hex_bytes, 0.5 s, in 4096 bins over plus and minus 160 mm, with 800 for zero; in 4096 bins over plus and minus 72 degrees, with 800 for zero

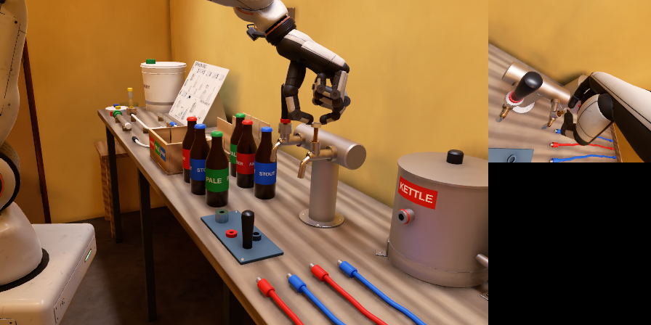R 156 209 890, 3 98 -21, 99 0 14, 3, tips 24 48 155, 25 83 157, 9 63 92, -15 60 81, -31 59 74. Base. Camera 467, 0 31 95, 100 -1 0

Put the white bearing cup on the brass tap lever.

8407FC92B7FD949800FFF800800800800800800800800800800800800800800800800800800
